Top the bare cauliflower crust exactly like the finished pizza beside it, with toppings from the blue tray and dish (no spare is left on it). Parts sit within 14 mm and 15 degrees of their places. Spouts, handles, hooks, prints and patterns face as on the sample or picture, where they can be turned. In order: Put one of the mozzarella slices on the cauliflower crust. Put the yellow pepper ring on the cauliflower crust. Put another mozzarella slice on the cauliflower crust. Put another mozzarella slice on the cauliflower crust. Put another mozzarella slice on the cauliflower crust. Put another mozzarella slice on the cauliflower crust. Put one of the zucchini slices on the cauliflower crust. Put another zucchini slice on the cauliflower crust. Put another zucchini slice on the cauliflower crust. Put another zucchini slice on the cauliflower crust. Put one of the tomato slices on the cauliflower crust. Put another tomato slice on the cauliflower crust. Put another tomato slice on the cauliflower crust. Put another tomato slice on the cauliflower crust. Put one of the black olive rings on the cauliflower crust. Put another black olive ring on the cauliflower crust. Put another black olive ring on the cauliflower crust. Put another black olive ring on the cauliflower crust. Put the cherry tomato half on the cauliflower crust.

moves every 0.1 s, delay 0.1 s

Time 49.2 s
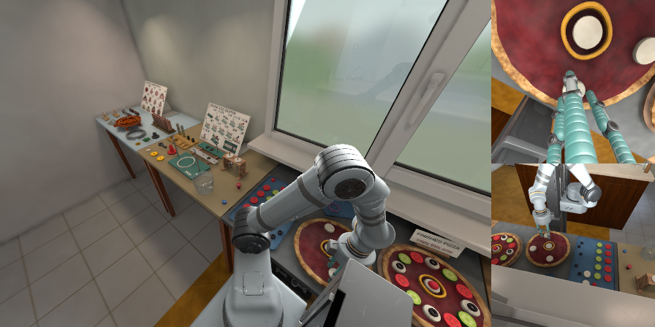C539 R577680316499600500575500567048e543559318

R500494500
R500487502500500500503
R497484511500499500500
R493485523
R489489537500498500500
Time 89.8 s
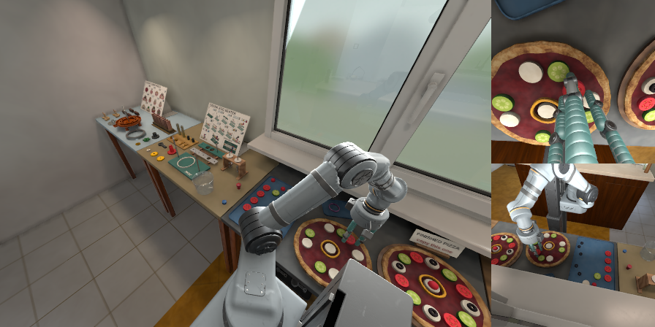C539 R604675347499600500598501522042e558569334

R502511500
R500508500
R499505500500500500510
R500502500500500500506
hold
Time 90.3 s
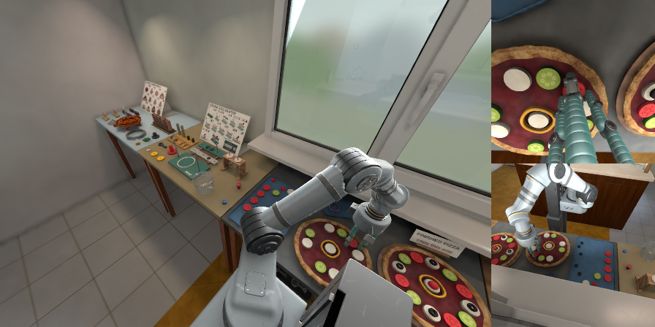C539 R607680346499600500598501521043e561572334

hold
hold
hold
R500494500
R498488501
R490485504500499500500
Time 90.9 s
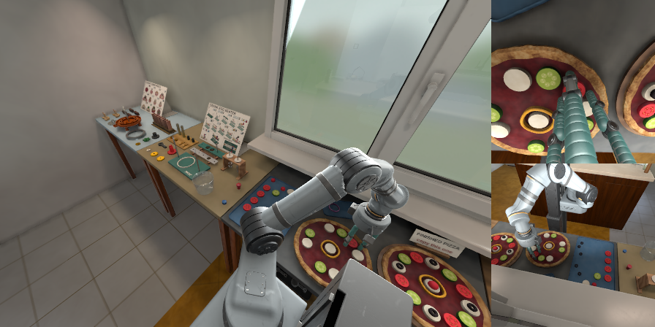C539 R607679346499600500598501521048e561572334

R479486509500498500500
R465489516500497500500
R455493521500495500500
R450496523500493500500e460490511
R449498523500492500500
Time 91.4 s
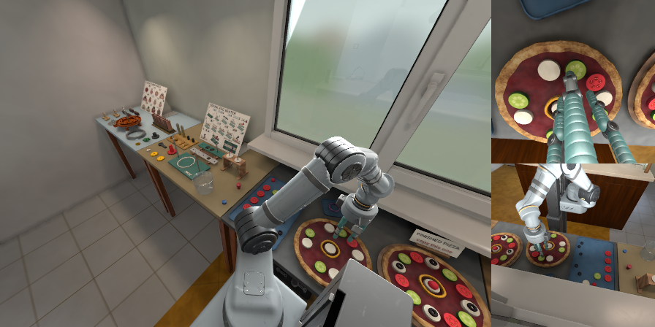C539 R593673352500600500597500526048e548565337

R449499523500491501500
R449500523499491501500
R450500523499490501500
R449499523500489501500
R449499523500488501500
